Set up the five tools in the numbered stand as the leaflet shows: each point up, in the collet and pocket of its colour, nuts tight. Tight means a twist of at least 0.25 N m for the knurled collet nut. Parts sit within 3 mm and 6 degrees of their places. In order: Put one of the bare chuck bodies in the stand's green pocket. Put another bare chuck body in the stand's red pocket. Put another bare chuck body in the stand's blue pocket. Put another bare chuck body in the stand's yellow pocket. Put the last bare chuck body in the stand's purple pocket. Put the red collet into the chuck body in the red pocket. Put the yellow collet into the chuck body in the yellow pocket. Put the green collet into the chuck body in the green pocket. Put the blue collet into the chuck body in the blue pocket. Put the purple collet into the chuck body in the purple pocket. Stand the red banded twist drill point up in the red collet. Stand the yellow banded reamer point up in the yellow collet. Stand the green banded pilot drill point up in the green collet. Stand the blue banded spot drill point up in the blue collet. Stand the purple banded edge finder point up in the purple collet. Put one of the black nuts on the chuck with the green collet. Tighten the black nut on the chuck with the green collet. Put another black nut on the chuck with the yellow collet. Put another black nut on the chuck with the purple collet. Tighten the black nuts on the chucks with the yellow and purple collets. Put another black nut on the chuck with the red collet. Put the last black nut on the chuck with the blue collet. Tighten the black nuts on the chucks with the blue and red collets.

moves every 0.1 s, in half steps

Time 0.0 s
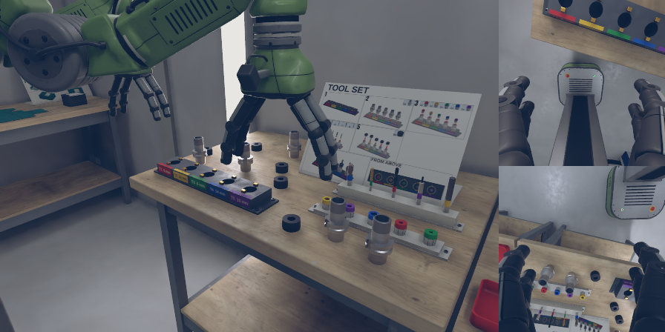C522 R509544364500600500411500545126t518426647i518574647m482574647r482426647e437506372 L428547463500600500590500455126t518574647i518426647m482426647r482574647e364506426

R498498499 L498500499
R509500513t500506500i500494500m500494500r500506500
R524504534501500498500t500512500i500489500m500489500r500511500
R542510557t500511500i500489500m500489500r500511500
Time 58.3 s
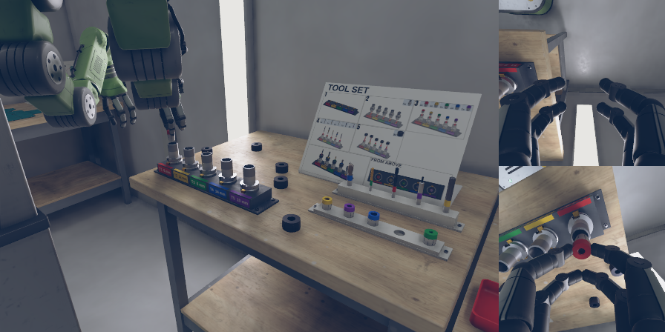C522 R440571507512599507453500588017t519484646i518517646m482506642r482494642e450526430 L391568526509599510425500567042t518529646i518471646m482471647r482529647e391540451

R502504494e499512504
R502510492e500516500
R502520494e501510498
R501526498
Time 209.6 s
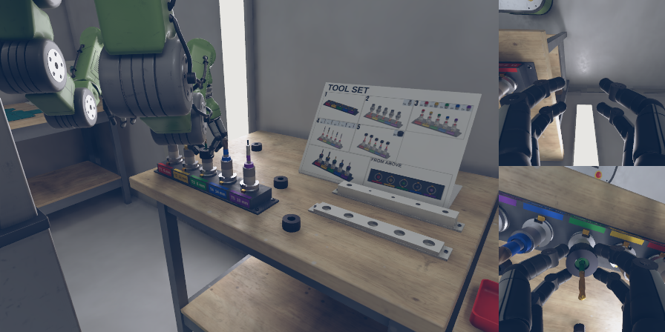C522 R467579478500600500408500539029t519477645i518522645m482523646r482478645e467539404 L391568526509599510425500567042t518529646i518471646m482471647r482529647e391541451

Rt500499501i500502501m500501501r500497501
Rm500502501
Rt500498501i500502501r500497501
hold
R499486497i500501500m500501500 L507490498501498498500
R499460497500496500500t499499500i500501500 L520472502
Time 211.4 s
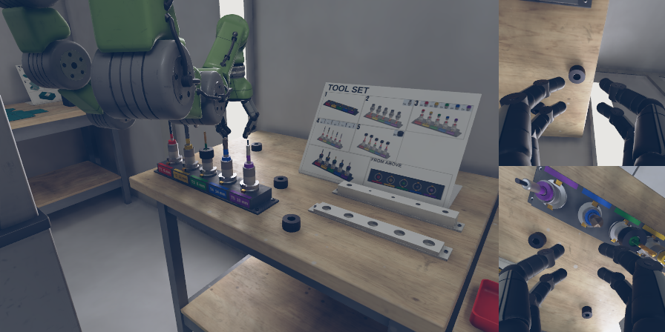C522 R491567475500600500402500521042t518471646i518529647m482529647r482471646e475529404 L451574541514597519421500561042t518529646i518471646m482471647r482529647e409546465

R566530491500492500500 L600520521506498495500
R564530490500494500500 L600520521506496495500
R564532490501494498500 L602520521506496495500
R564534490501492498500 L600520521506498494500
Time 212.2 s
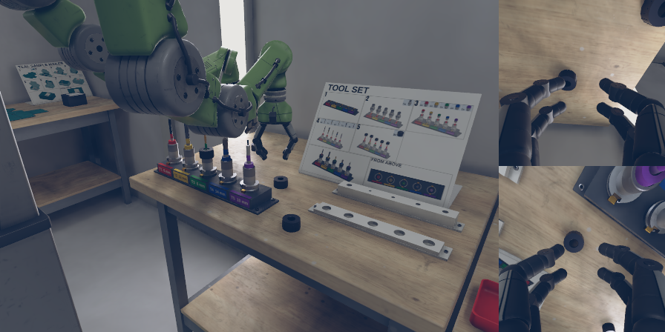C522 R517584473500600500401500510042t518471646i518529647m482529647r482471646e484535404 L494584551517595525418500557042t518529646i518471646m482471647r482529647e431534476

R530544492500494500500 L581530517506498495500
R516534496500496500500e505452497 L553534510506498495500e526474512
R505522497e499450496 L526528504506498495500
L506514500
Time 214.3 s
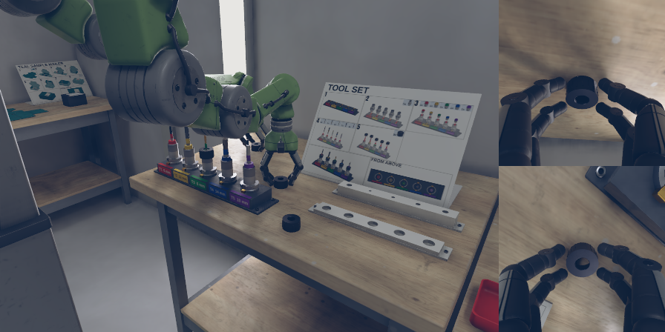C522 R520603473500600499400500508037t518474646i518526647m482526647r482473646e486535404 L504603554519594528417500556038t518526646i518473646m482474647r482526647e440527481

Rt500511500i500488500m500488500r500511500 Lt500489500i500511500m500512500r500488500
Rt500502500i500498500m500498500r500502500 Lt500501500i500511500m500505500r500495500
Rt500504498i500493497m500494497r500506498 Lt500499499i500501499m500502499
Rt500509496i500486494m500486494r500513495 Lt500492497i500510497m500511496r500490496
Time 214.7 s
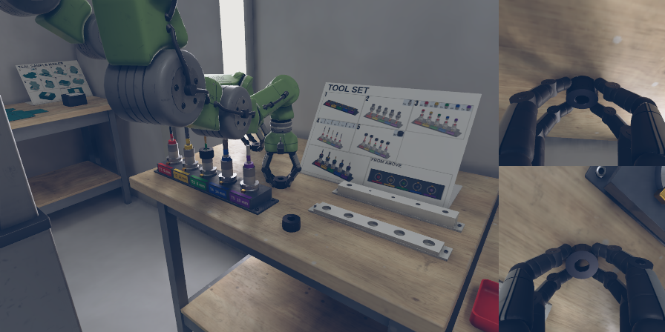C522 R520603472500600500400500508024t518480646i518520647m482519647r482480646e486536403 L504602554519594529417500556027t518523647i518479647m482481647r482520647e440527481

Rt500511496i500484494m500484494r500515494 Lt500484494i500517493m500519492r500480491
Rm500486494 Lt500481493i500524490m500524489r500475488
Ri500487495m500487495 Lr500477490
Lr500479491
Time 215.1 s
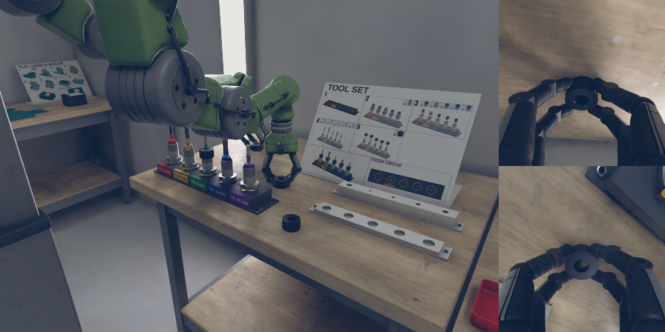C522 R520603473500600500400500508020t519482646i518518646m482517645r482482646e486536403 L504603554519594528417500556023t519519646i518480646m482484646r482515645e440527481

hold
hold
R499492497 L497494497
R499486497 L497486497
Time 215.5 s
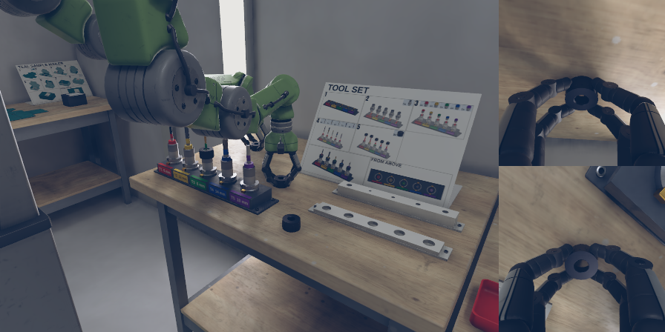C522 R520603473500600500400500508020t519482646i518518646m482517645r482482645e485536403 L504602554519594528417500556023t519519646i518480646m482484645r482515645e440527481

R498482499 L497482497t499487495i500520492m500518493r500484493
R499478497501496498500 L499480497t499489496i500517494m500514495r500487495
R499468497500484500500 L497488495
R499458497500472500500t500511496i500484494m500486495r500515494 L499490497t499488496i500518494r500486495
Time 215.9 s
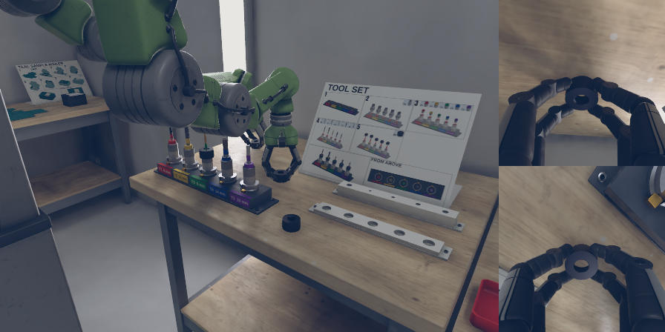C522 R520597473500600500400500500020t519482646i518518646m482517645r482482645e485534403 L504600554519594528417500556023t519519646i518480646m482484646r482516645e439528480

R501452498500466500500t500513494i500482492m500483493r500518492 Lt499486495i500520492m500518493r500483493
R499452497500464500500t500514494i500480491m500481492r500520491 Lt499484494i500523491m500520492r500481492
R499452497500462500500 Lt499483493i500524490m500521491r500480491
R497450497500460500500r500519492
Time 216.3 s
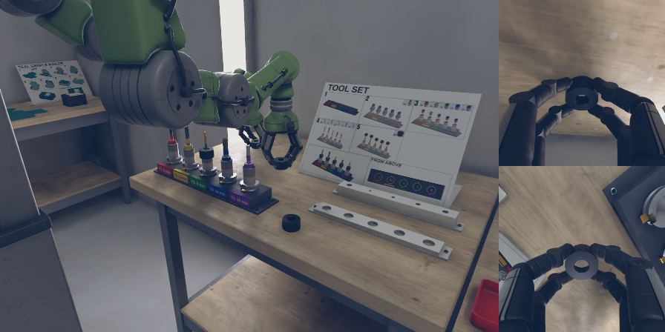C522 R520587473500600500404500473019t519483645i518517645m482517645r482483645e485530403 L504600554519594528417500556023t519519646i518480646m482484645r482515645e439528480

R497450495500462500500
R497452495498462499500
R497452495498462499500
R495452494500462500500
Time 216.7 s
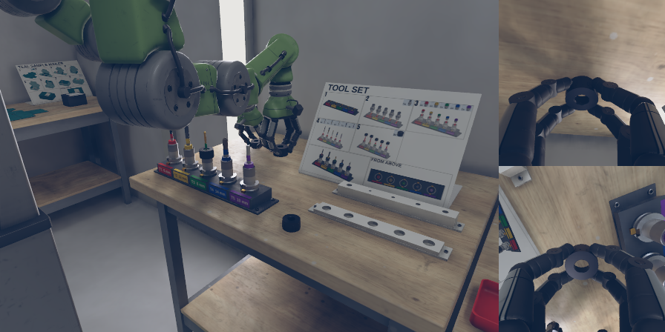C522 R519577472500600500415500447019t519483645i518517645m482516645r482483645e485525403 L504600554519594528417500556023t519519646i518480646m482484645r482515645e439528480

R496454492500462500500
R495456490500462500500
R493456489500462500500
R491460487498464499500
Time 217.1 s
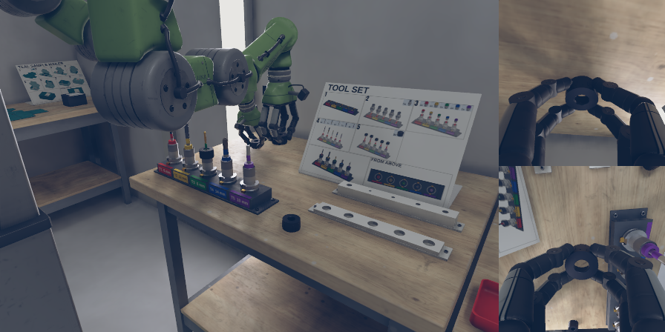C522 R518568470500600501433501426019t519483645i518517645m482516645r482483645e484520401 L504600554519594528417500556023t519519646i518480646m482484645r482515645e439528480

R490468486497470501500
R491480487499478502500
R495490490500488500500
R497496495
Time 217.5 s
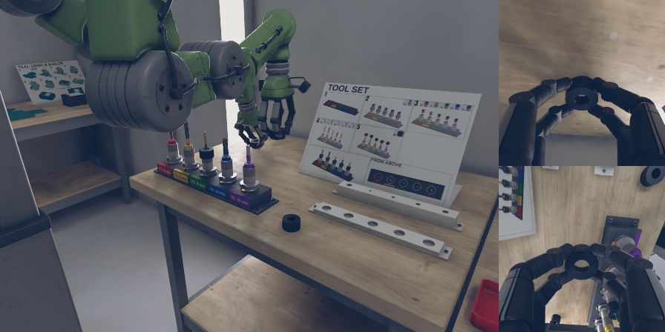C522 R517565468500600500444500417019t519483645i518517645m482516645r482483645e483517400 L504600554519594528417500556023t519519646i518480646m482484645r482515645e439528480

hold
hold
Li501524490m501520492r501480492
hold
Rt499513494i501480491m501481492r501519492 L497496495
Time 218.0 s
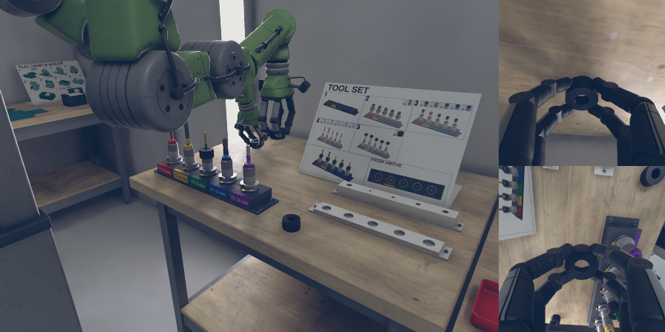C522 R517565468500600500444500417019t519483645i518517645m482516645r482483645e483516400 L504600554519594529417500556023t519519646i518480646m482484646r482515645e439528480

R497496497i501480491m501481492r501519492 L497494495
Ri501480491m501481492r501519492 Li501524489m501520491r501481492
Ri501480491m501481492r501519492 Li501524489m501520491r501481492
Ri501480491m501481492r501519492 Li501524489m501520491r501481492
Ri501480491m501481492r501519492 Li501524490m501520492r501481492
R499494497i501480491m501481492r501519492 L497492497i501524490m501520492r501481492
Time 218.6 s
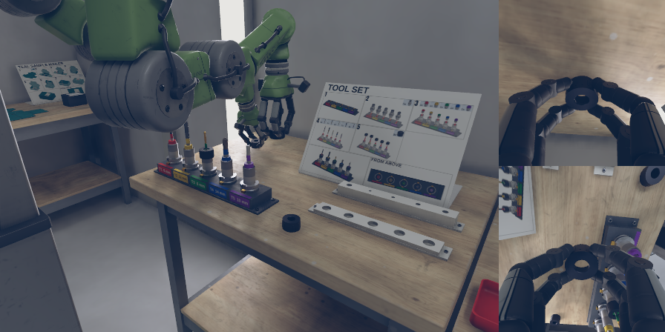C522 R517565468500600500444500417019t519483645i518517645m482517645r482483645e483516400 L504599554519594529417500556023t519519646i518480646m482484646r482515646e439529480

R499482497i501480491m501481492r501519492e503484503 L497480497i501524490m501520492r501481492e501480503
R499466497i502480491m502481492r502519492e503466503 L497466497i501524490m501520492r501481492e503460503
R499450497i502480491m502481492r502519492e503454503 L499450497i501524489m501520491r501481492e503448503
R497444495i502480491m502481492r502519492e503450505 L497442495i501524489m502520491r502481492e501452503
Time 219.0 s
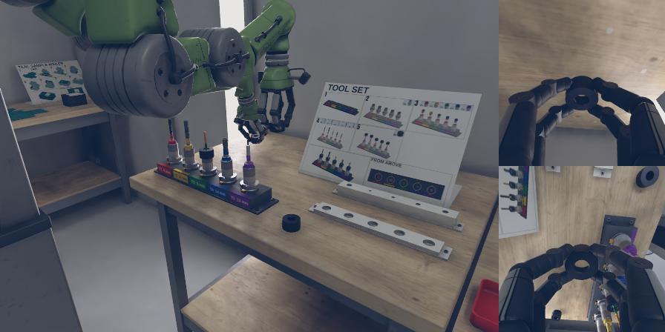C522 R517558468500600500444500417019t519483645i518517645m482517645r482483645e483510400 L504593554519594529417500556023t519519646i518480646m482484646r482515646e439523480

R499446496i502480491m502481492r502519492e503452505 L497444495i502524489m502520491r502481492e501452503
R499452497i502480491m502481492r502519492e503454505 L497452495i502524490m502520492r502481492e503450503
R501456498i502480491m502481492r502519492e503454505 L499454497i502524490m502520492r502481492e503450503
R499456497i502480491m502481492r502519492e503456505 L499452497i502524489m502520492r502481492e503452505
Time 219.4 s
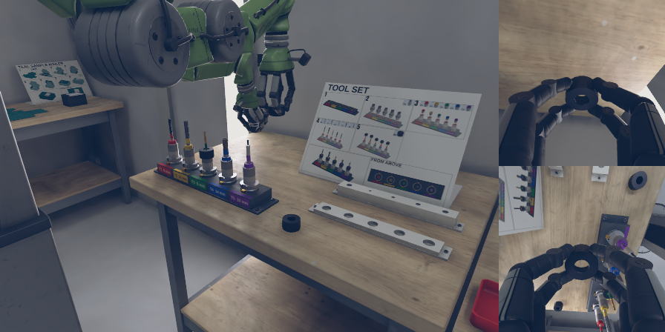C522 R517548468500600500444500417019t519483645i518517645m482516645r482483645e483500400 L504582554519594529417500556023t519519646i518480646m482484646r482515646e439514480

R499462497i502480491m502481492r502519492e503462503 L497462497i502524489m502520491r502481492e503450505
R499476497i502480491m502481492r502519492e501472503 L497476497i502524489m502520491r502481492e505456506
Ri502480491m502481492r502519492 Li502524489m502520491r502481492
Ri502480491m502481492r502519492 Li502524489m502520492r502481492
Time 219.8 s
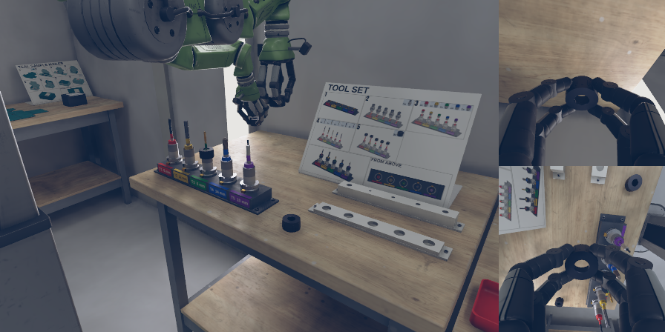C522 R517543468500600500444500417019t519483645i518517645m482516645r482483645e483495400 L503578554519594529417500556023t519519646i518480646m482485646r482515646e439507480

Ri502480491m502481492r502519492 Li502524489m502519492r502481492
Ri502480491m502481492r502519492 Li502524489m502519492r502481492
Ri502480491m502481492r502519492 Li502524489m502519492r502481492
Rt499514494i502480491m502481492r502519492 Li502524489m502519492r502481492 B500503500
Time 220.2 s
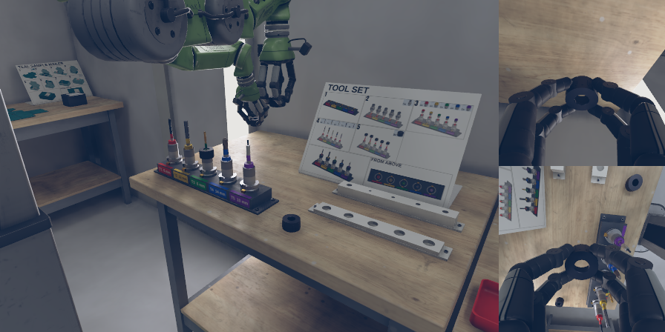C522 R517543468500600500444500417019t519483645i518517645m482516645r482483645e483495400 L504578554519594528417500556023t519519646i518480646m482484646r482515646e439507480

Ri502480491m502481492r502519492 Li502524489m502519492r502481492 B500514500
Ri502480491m502481492r502519492 Li502524489m502519492r502481492 B500529500
Ri502480491m502481492r502519492 Li502524489m502519492r502481492 B500541499
Ri502480491m502481492r502519492 Li502524489m502519492r502481492 B499545500
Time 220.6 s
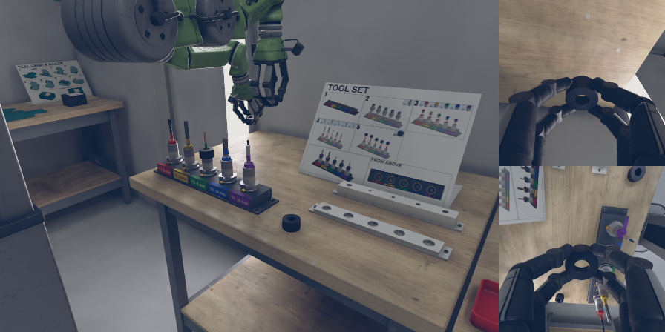C522 R511543474499600500443500418019t519483645i518517645m482517645r482483645e476495407 L497577559519594529417499556023t519519646i518480646m482484646r482515646e431507487

Ri502480491m502481492r502519492 Li502524489m502519492r502481492 B499543500
Ri502480491m502481492r502519492 Li502524489m502519492r502481492 B499534500
Ri502480491m502481492r502519492 Li502524489m502519492r502481492 B500520500
Ri502480491m502481492r502519492 Li502524489m502519492r502481492
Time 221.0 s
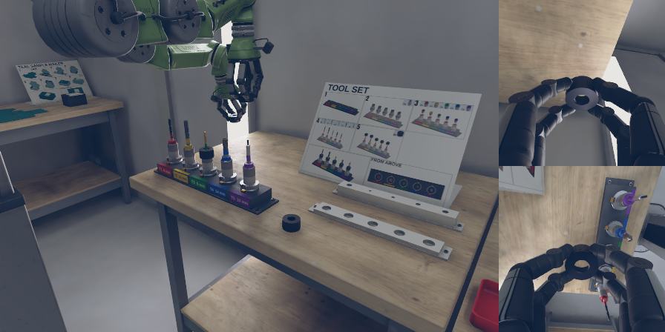C522 R496543486501600499444500417019t519483645i518517645m482517645r482483645e465495416 L483578572520594528417501556023t519519646i518480646m482484646r482515646e420507496

Ri502480491m502481492r502519492 Li502524489m502519492r502481492
Ri502480491m502481492r502519492 Li502525489m502519492r502481492
Ri502480491m502481492r502519492 Li502525489m502519492r502481492
Ri502480491m502481492r502519492 Li502525489m502519492r502481492
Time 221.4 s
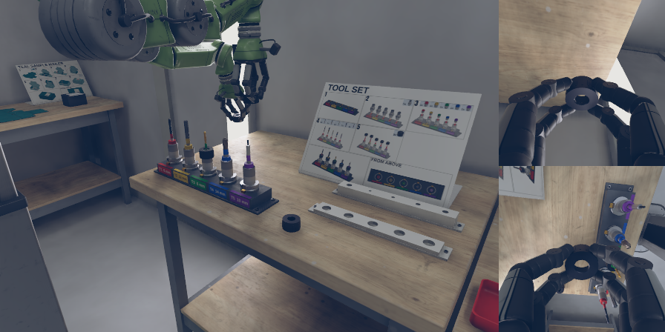C522 R500543483499600500443500418019t519483645i518517645m482517645r482483645e465495416 L487577569519594529417499556023t519519646i518480646m482484646r482515646e421507496

Ri502480491m502481492r502519492 Li502525489m502519492r502481492
R491496503i502480491m502481492r502519492 Li502525489m503519492r503481492
Ri503480491m503481492r503519492 Li502525489m503519492r503481492
Ri503480491m503481492r503519492 Li503525489m503519492r503481492
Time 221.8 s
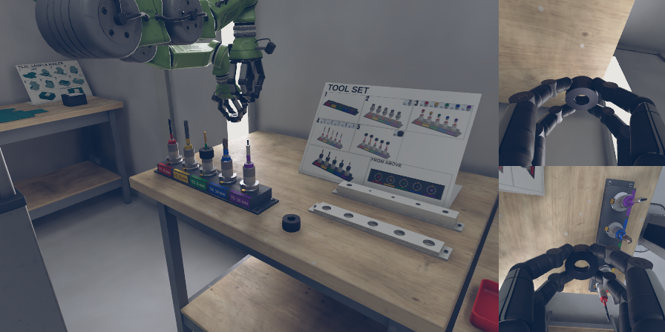C522 R498543485500600500444500417019t519483645i518517645m482517645r482483645e465495416 L484578570519594528417500556023t519519646i518480646m482484646r482515646e420507496

Ri503480491m503481492r503519492 Li503525489m503519492r503481492
R502496494500498500500i503480491m503481492r503519492 L500494494t498483493i503525489m503519492r503481492
R497488497500490500500i503480491m503481492r503519492 L492478491i503525489m503519492r503481493
R495480494500480500500i503480491m503481492r503519492e503504503 L487462481i503525489m503519492r503481492
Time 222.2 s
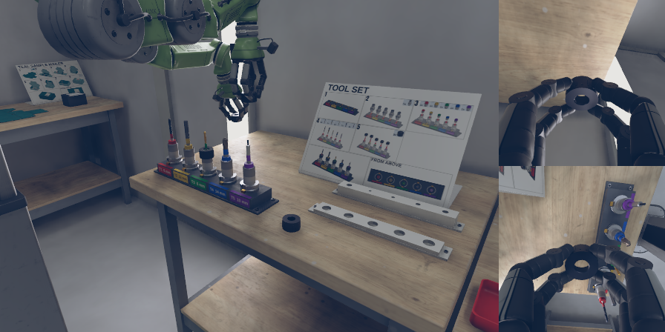C522 R499542484500600500446500416019t519483645i518517645m482517645r482483645e465494416 L485576569519594528417500556023t518519646i518480646m482484646r482516646e419508495

R496480486500472500500i503480491m503481492r503519492 L480454462i503525489m503519492r503481492
R497482476500466500500i503480491m503481492r503519492 L473454439i503525489m503519492r503481492
R497488468500462500500i503480491m503481492r503519492e498514485 L467460423i503525489m503519492r503481492
R499494462500460500500i503480491m503481492r503519492 L467466417i503525489m503519492r503481492
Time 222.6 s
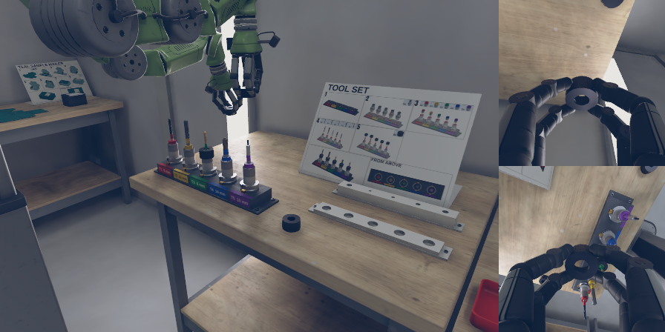C522 R498539481500600500467500405019t519483645i518517645m482517645r482483645e464495413 L480567558520594529417500556023t518519646i518480646m482484646r482516646e413519486

R500504460500460500500i503480491m503481492r503519492e496524480 L467472417i503525489m503519492r503481492
R500506460500462500500i503480491m503481492r503519492e493522475 L467474419i503525489m503519492r503481492
R498510458500462500500i503480491m503481492r503519492 L465478418i503525489m503519492r503481492
R497512457498462499500i503480491m503481492r503519492e490520470 L465478418i503525489m503519492r503481492
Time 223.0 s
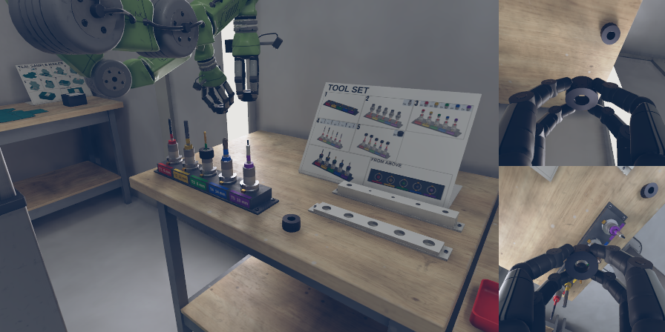C522 R498540472500600501496501400019t519483645i518517645m482517645r482483645e462499407 L473562541520594529417500556023t518519646i518480646m482484646r482516646e405527474

R495516455498462499500i503480491m503481492r503519492e490524472 L463480415i503525489m503519492r503481492e484518476
R498516453500462500500i503480491m503481492r503519492e489524469 L465478416i503525489m503519492r503481492
R500516454500460500500i503480491m503481492r503519492e489518469 L465476416i503525489m503519492r503481492e480510475
R499520456498460499500i503480491m503481492r503519492 L465478416i503525489m503519492r503481492
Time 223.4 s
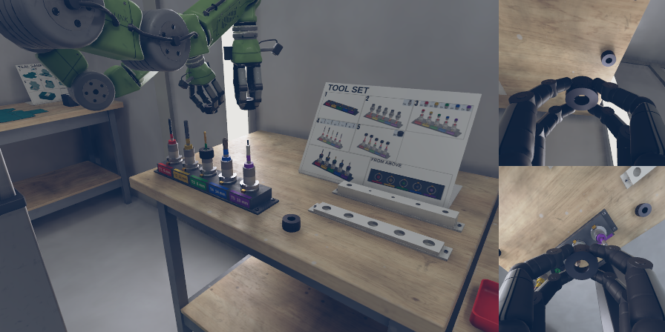C522 R498544463500600501524501403019t519483645i518517645m482517645r482483645e459505400 L465558524519594529417500556023t518519646i518480646m482484646r482516646e398533464

R498522460498462499500i503480491m503481492r503519492 L465476418i503525489m503519492r503481492
R497522463500462500500i503480491m503481492r503519492e487518473 L463478417i503525489m503519492r503481492
R496524465500462500500i503480491m503481492r503519492 L465478418i503525489m503519492r503481492
R497526468498462499500i503480491m503481492r503519492 L465480418i503525488m503519492r503481492
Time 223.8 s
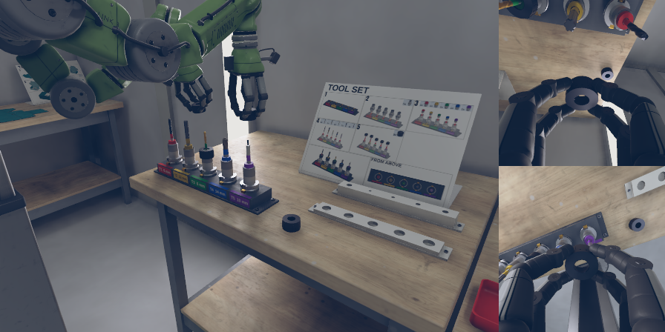C522 R498549455500600500551500414019t519483645i518517645m482517645r482483645e456508393 L458553507520594529417500556023t518519646i518480646m482484646r482516646e389535456

R498530472498462499500i503480491m503481492r503519492 L466484420i503525488m503519492r503481492
R498532479500464500500t498514494i503480491m503481492r503519492 L468494427i503525488m503519492r503481492
R498528485500470500500i503480491m503481492r503519492 L477508447i503525488m503519492r503481492
R499522491500478500500t499514494i503480491m503481492r503519492 L485518468i503525488m503519492r503481492
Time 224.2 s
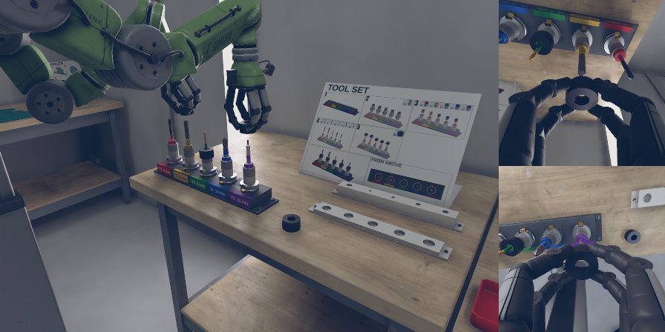C522 R498555450500600500571500429019t518483645i518517645m482517645r482483645e454510390 L452551492520594529417500556023t518519646i518480646m482484646r482516646e381536450

R499512497500488500500i503480492m503481492r503518493 L494516486i503525488m503519492r503481492
Ri503480492m503481492r503518493 Li503525488m503519492r503481492
Ri503480491m503481492r503519492 L498500499i503525488m503519492r503481492
Ri503480491m503481492r503519492 Li503525488m503519492r503481492
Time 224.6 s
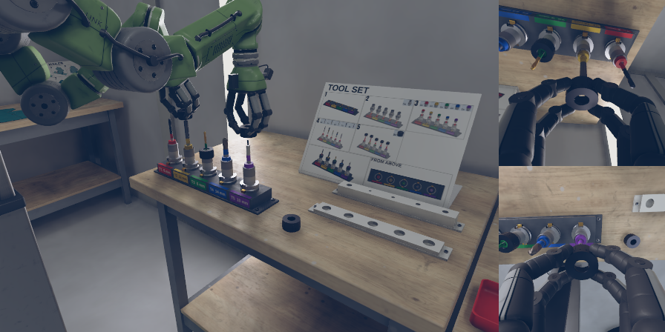C522 R498557450500600500575500433019t518483645i518517645m482517645r482483645e454511389 L452554490519594529417500556023t518519646i518480646m482484646r482516646e379537449

Ri503480491m503481492r503519492 Li503525488m503519492r503481492
Ri503480491m503481492r503518492 Li503525488m503519492r503481492
R496498499i503480491m503481492r503518492 L496498499i503525488m503519492r503481492
R496498501i503480491m503481492r503518492 L496500501i503525488m503519492r503481492
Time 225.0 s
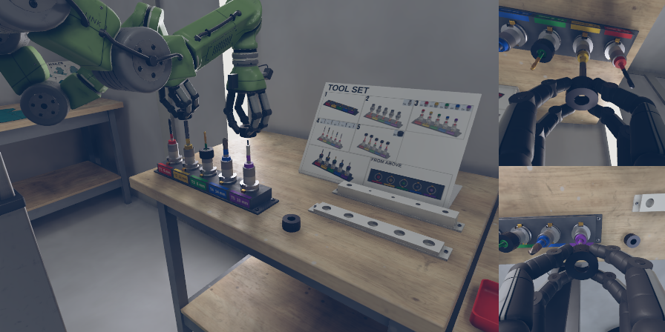C522 R498557450500600500575500433019t518483645i518517645m482517645r482483645e453511389 L451554490519594529417500556023t518519646i518480646m482484646r482516646e379537449

Ri503480492m503481492r503518493 Li503525488m503519492r503481492
Ri503480492m503481492r503518493 Li503525488m503519492r503481492
Ri503480492m503481492r503518493 Li503525488m503519492r503481492
Ri503480491m503481492r503518492 Li503525488m503519492r503481492
R499502497i503480491m503481492r503518492 L499500497i503525488m503519492r503481492
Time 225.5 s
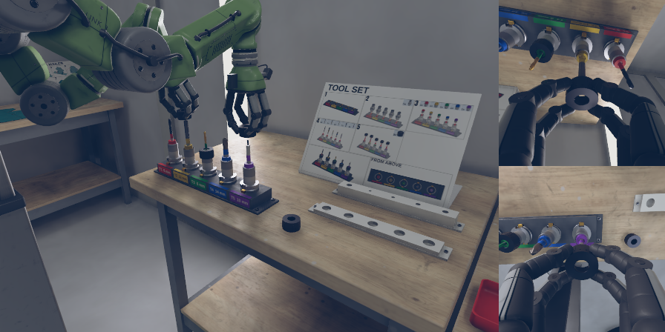C522 R497557450500600500575500433019t518483645i518517645m482517645r482483645e453511389 L451554491519594529417500556023t518519646i518480646m482484646r482516646e379537449

R499510497i503480491m503481492r503518492 L501506498i503525488m503519492r503481492
R500520500i503480492m503481492r503518493 L500514500i503525488m503519492r503481492
R500530500i503480492m503481492r503518493 L500524500i503525488m503519492r503481492
R498540499i503480492m503481492r503518493 L498534499i503525488m503519492r503481492
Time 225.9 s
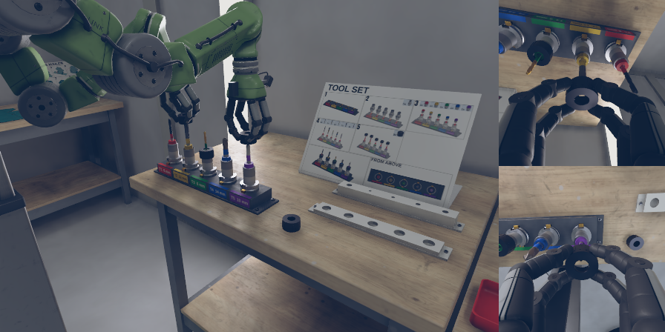C522 R498563450500600499575500433019t518483645i518517645m482517645r482483645e453513389 L451558491519594529417500556023t518519646i518480646m482484646r482516646e378537449

R498552499i503480491m503481492r503518492 L499544497i503525488m503519492r503481492
R498558499i503480491m503481492r503518492 L497552497i503525488m503519492r503481492
R499558497i503480491m503481492r503518492 L496556499i503525488m503519492r503481492
R499550497i503480492m503481492r503518493 L498554499i503525488m503518492r503481492
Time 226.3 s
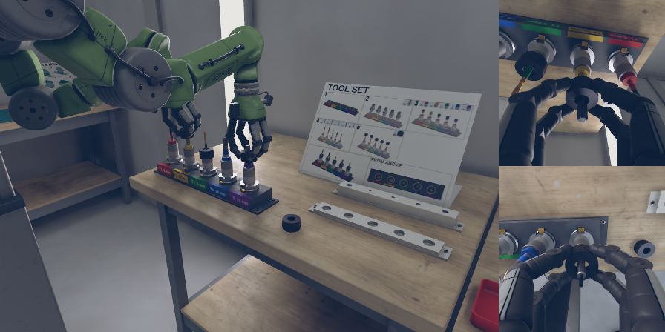C522 R498575450500600499575500433019t518483645i518517645m482517645r482483645e453518388 L451570491519594528417500556023t518519646i518480646m482484646r482516646e373539447

R499538497i503480492m503481492r503518493 L498550499i503525488m503518492r503481492
R498522499i503480492m503481492r503518493 L499544497i503525489m503518493r503481493
R498508499i503480491m503481492r503518492 L499532497i503525488m503519492r503481492
Ri503481492m503481492r503519492 L498518499i503525488m503519492r503481492
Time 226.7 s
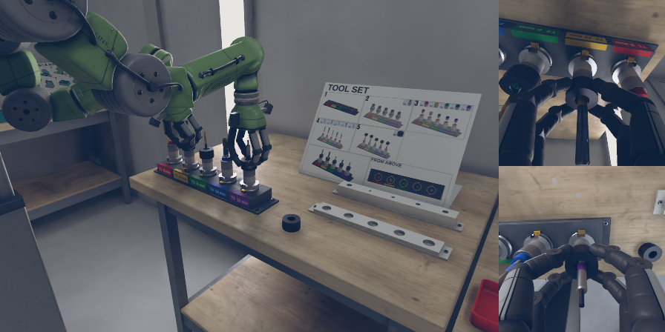C522 R497579450500600500575500433018t518483645i518517645m482517645r482483645e453520388 L451578491519594529417500556023t518519646i518480646m482484646r482516646e370539446

Ri503481492m503481492r503519492 L498508499i503525488m503519492r503481492
Ri503481492m503481492r503519492 Li503525488m503519492r503481492
Ri503481492m503481492r503519492 Li503524489m503519493r503481492
Ri503481492m503481492r503519492 Li503524489m503519493r503481492
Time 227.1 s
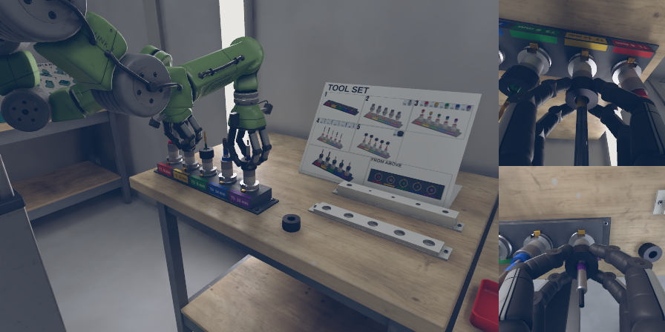C522 R497579450500600500575500433019t518483645i518517645m482517645r482483645e453520388 L451578491519594529417500556023t518519646i518480645m482484646r482516646e370539445

R501500498500522500500i503481492m503481492r503519492 Lt500491497i502513496m502510497r502490497
R501500498500564500500i503481492m503481492r503519492 Lt500501500i500501500m500501500r500499500
R500500500500596500500i503481492m503481492r503519492 Li500499500m500499500r500501500
R500500500500608500500i503481492m503481492r503519492 Lt500501500i500499500m500499499r500501499
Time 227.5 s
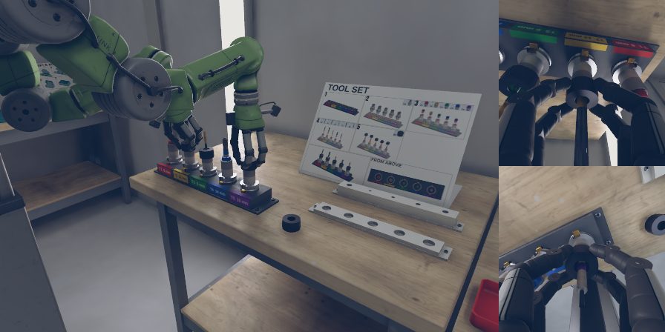C522 R497579450500600500534500406019t518483645i518517645m482517645r482483645e453521388 L451578491519594529417500556026t519521646i518479646m482482647r482518647e370539446

R501500498500610500500i503481492m503481492r503519492 L498502499494500505500t500502500i500498500m500499499r500501499
R501500498500610500500i503481492m503481492r503519492 L500500500484500512500t500502500i500497500m500498499r500502499
R500500500500608500500i503481492m503481492r503519492 L500498500476500516500t500504500i500496500m500497500r500503500
R499500497500608500500i503481492m503481492r503519492 L499498502474500517500m500497500r500503500
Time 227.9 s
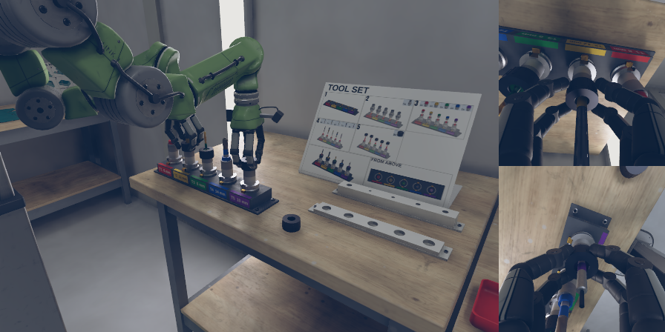C522 R497579450500600500456500410019t518483645i518517645m482517645r482483645e453524388 L451579491511598517417500556033t519524646i518476646m482479646r482521646e376539448

R499500497500608500500i503481492m503481492r503518493 L499498502473500519500t500501500i500499500
R501500498500608500500i503481492m503481492r503519492 L501496503473500519500i500502500r500501500
R499500497500608500500i503481492m503481492r503518492 L502496501479478512500i500501500m500498500r500503500
R499500497500608500500i503481492m503481492r503518492 L501498498490438505500m500498500
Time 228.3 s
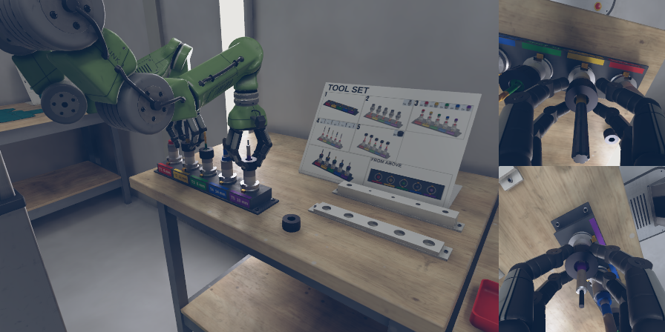C522 R497579450500600500405500468019t518483645i518517645m482517645r482483645e453527388 L451578491500600500411500546033t519525646i518476646m482477646r482523646e386537454

R499500497500610500500i503481492m503481492r503518492 L499498497497408501500m500498500
R499500497500610500500i503481492m503481492r503518493 L499498497500398500500t500501500i500499500m500498500
R499500497500608500500i503481492m503481492r503518493 L498498499500398500500i500499501
R499500497500608500500i503481492m503481492r503518493 L498500499500400500500r500501500
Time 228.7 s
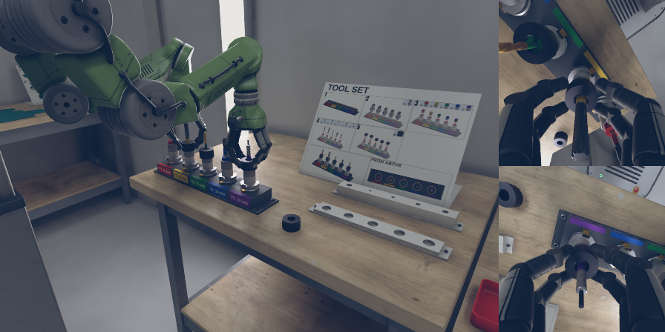C522 R497579450500600500411500545019t518483645i518517645m482517645r482483645e453530389 L451578491500600500403500474034t519525646i518475646m482475646r482525646e387537454

R499500497500608500500i503481492m503481492r503519492 L498500499500398500500t500495500i500504500m500505500r500495500
R499500497500608500500i503481492m503481492r503519492 L499500497500398500500t500489500i500510500m500511500r500489500
R499500497500608500500i503481492m503481492r503518492 L501498498500420500500t500489500i500511500m500511500r500489500
R499500497500608500500i503481492m503481492r503518492 L501498498500460500500t500499499i500504499m500503499r500497499
